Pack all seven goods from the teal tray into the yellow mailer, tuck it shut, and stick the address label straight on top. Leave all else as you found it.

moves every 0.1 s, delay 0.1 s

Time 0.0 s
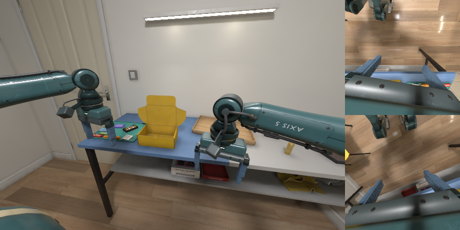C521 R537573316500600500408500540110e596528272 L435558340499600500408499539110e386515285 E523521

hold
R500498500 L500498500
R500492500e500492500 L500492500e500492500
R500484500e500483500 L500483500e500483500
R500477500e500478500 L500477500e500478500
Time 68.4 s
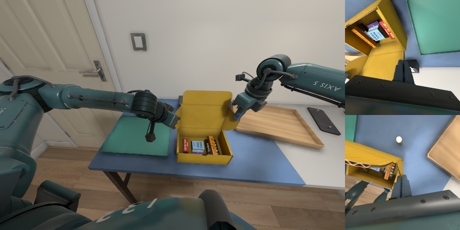C540 R568577338496599515593499536002e614526269 L504585342531577556414499550002e415537321 E517540

R487504491508528502500e504496495 L514506491506472497500e557508520
R488505490510527503500 L513508491509474497500e556514515
R490508488513521503500 L510511491512479496500e551519508
R492510487516514502500 L507513490515485496500e541519504
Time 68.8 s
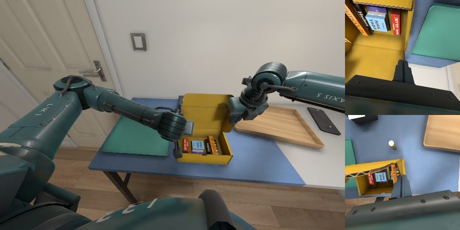C540 R563579334502595531600499494002e617525266 L509586338507567574401499510002e440542328 E517540

R495513486519508502500 L504516490518493496500e533518500
R497516485521502500500 L502518489519498498500e534505500
R499515486518498498500 L500518490517502500500e543480499
R500513489514496498500 L498516493514504501500e550465496
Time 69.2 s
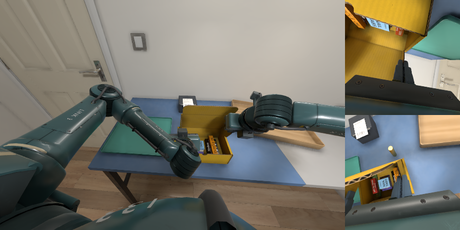C540 R561586327507579561599503486002e622531259 L510593333503538592400504502002e457542327 E517540

R499508494508496499500 L498511496508503502500e536474495
L499506499e514490497
R499500501
R499500501499499500500
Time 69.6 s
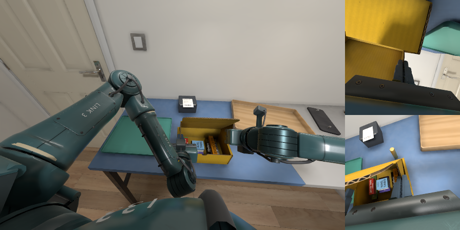C540 R561588325506574567599502489002e624534257 L510595332505530595400502505002e466536326 E517540

hold
R499501501499499500512
hold
hold
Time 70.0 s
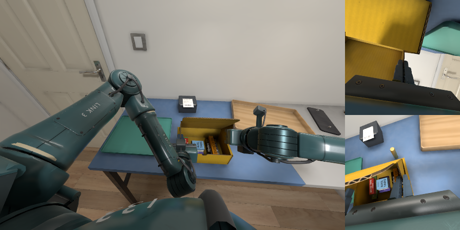C540 R561588325506574567599502489014e624534257 L510595332505530595400502505002e466536326 E517540

hold
R500498500
R500491493
R500482486500499499500
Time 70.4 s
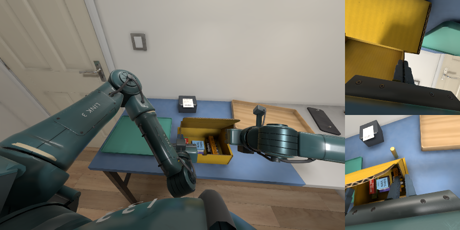C540 R561587324505575566599502490014e624533256 L510595332505530595400502505002e466536326 E517540

R507470488497491496500
R516460495493483493500
R522455501492477491500
R523454505491474490500
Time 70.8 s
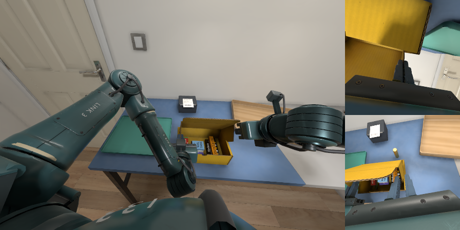C540 R568568321497580559598492517014e629524245 L510595332506530595400502505002e466536326 E517540

R522456506491473490500e501480484
R518458507490472489538
R506467509489472490500
R491479512488472490500
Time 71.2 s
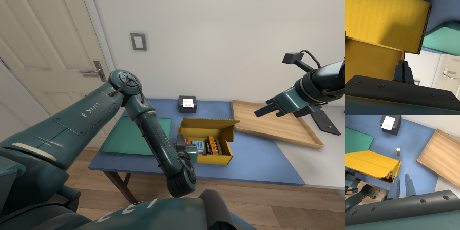C540 R573551324487590542581485557028e627516243 L510595332506530595400502505002e466536326 E517540

R475492516487472490500
R463502519486472490500
R457510518486472490500
R458515516487473490500
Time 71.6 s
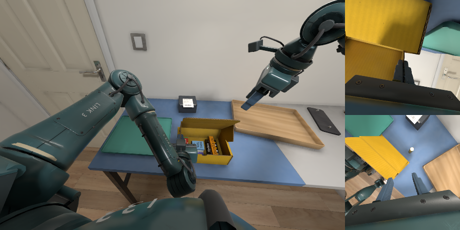C540 R557553332488598516547491588052e613511264 L510595332506530595400502505002e466536326 E517540

R462520514488473490500
R465523511489473490500
R473522507491478492500
R482517505494484495500
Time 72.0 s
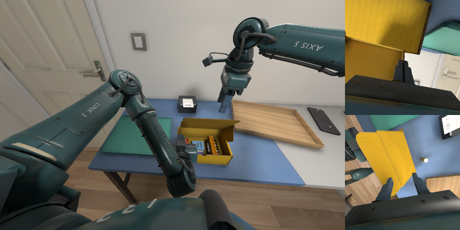C540 R543562336499600498512502599052e595513281 L510595332506530595400502505002e466536326 E517540

R491510503497491498500
hold
hold
hold
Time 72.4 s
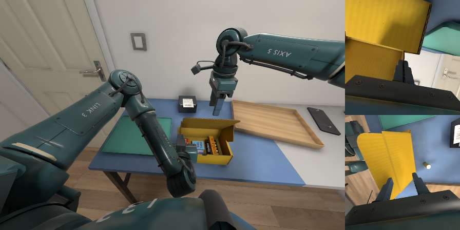C540 R542563337500600496507504600052e591515283 L510595332506530595400502505002e466536326 E517540

hold
R500506489501501500500e509497494
R500512478
R500514479
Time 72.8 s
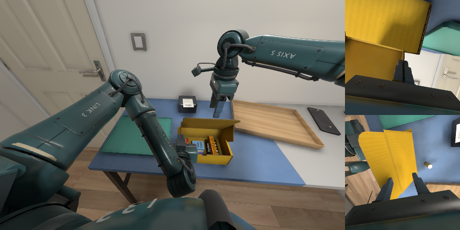C540 R542566332500600498508502600051e595514281 L510595332506530595400502505002e466536326 E517540

R500515485500500500500 L499502500499500500500
R500518489 L499501501
R500520491
R501521495
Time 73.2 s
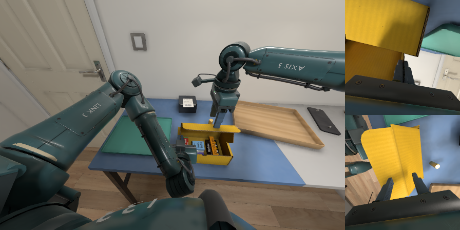C540 R541572327500600498508502600051e598516280 L510596332507530595400502506002e466536326 E517540

R501521499500500500500
R501520502502500500500
R501519505503500499500
R501517507
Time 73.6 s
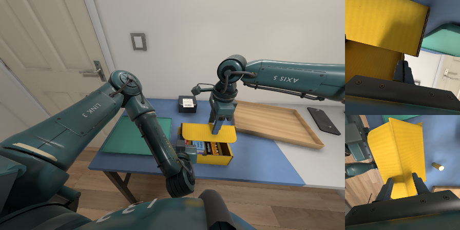C540 R542580328500600500508500600052e599519280 L510596332507531595400502506002e466536326 E517540

R501515508
R501512509503500500500
R501509509508500500493
R501506508512500499500
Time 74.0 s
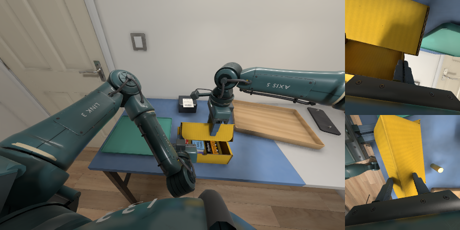C540 R542583331500600505508495600050e599521281 L510596332506531595400502505002e465536326 E517540

R501505507512500499500
R500503505508500500493
L501500499500501499514
R500501501501500500495
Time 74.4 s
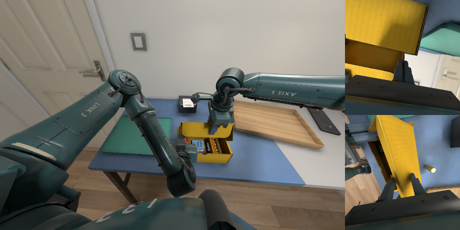C540 R542584333501599516508484598038e601521279 L510596332505532595400502505008e465536326 E517540

hold
L500500500
L500499497e507494498
L499493482e536469487
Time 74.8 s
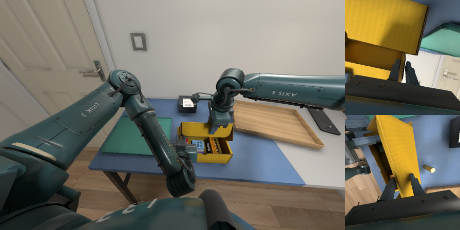C540 R542584332501599517508483598038e601521279 L510595331506532595400503506016e467535326 E517540

L495487468501499500500e556456475
L480489476e536466480
R500502499501500499500 L467495492500500501500e507480492
R500506496507500499500 L471500503499503506500e495483499
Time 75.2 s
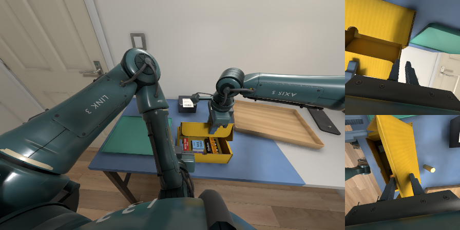C540 R542584332502598517508483598037e601521279 L502591323506530595400502506016e481520319 E517540

R499511492514500499500 L483501508497507512500e492481497
R500515489518500499500 L487501511496511519500e488473497
R500516489519500499500 L485501514494515523514e470475502
R500516491519500499500 L486500515493516525500e446483511
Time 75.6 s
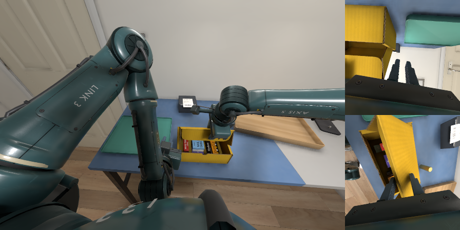C540 R542589328504591542507458591037e606521276 L495592328512538592405477522019e473510319 E517540

R499516492518500499500e504508499 L490500515494517526500e436490512
R499515493516500500500e501510501 L495500512496513520500e453492506
R499513495512500500500 L498499505498506509500e480495500
R499508497507500500500 L500499501
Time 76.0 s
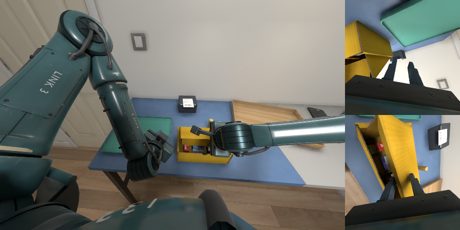C540 R541595326505577564506436577038e607525276 L492591332516548586421455540030e454506321 E517540

hold
L500501500500500500500
hold
L500500500
hold
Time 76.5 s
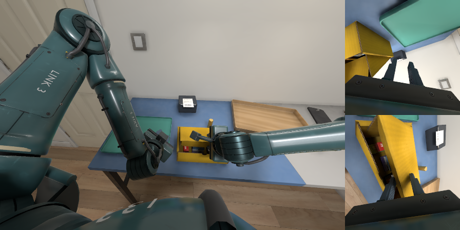C540 R541596325505576565506435576038e607526276 L492591332516548586421455540030e454506321 E517540

R500503500501500500500
R500506499505500500500
R500507497499500500500
R500505494485500501500
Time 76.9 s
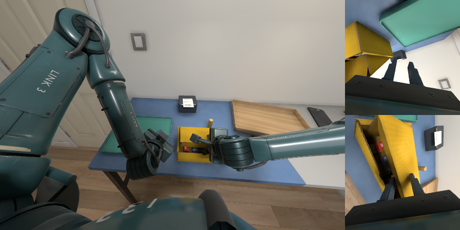C540 R541597325505575566506434575038e607528276 L492591332516548586421455540030e454506321 E517540

R500501491475500501517
R500499489472500501500
R499500489474500502500
R499502491477500502500
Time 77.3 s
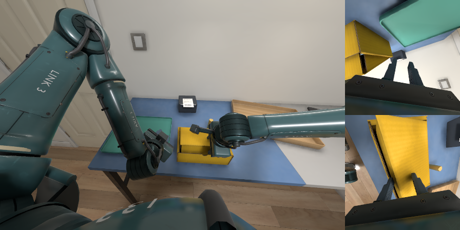C540 R541597320503594533507466594055e606523276 L492591332516548586421455540030e454506321 E517540

R499506490480500502509
R499511490484500501500
R499514492489500500500
R500515494493500500500
